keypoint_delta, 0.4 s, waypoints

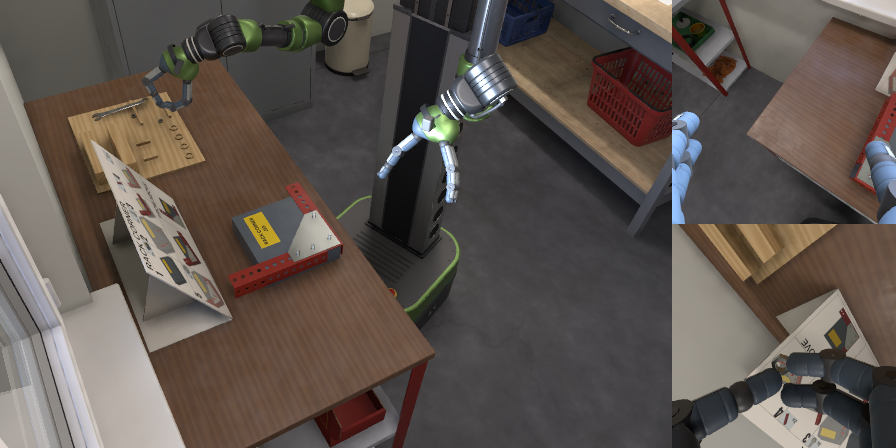R -378 964 1230, -44 82 -37, 89 44 -9, 0, tips 0 -10 130, 12 10 131, -12 4 129. L 197 860 888, -26 76 -59, -85 11 52, 126, tips 0 75 145, 12 -74 147, -12 -74 147. Base. Camera 1229, 3 74 67, 100 -4 0

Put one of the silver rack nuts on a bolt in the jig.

R503499495499501500499501500t500504498i500493496m500501500 L503502494499500502499501501 B540596500
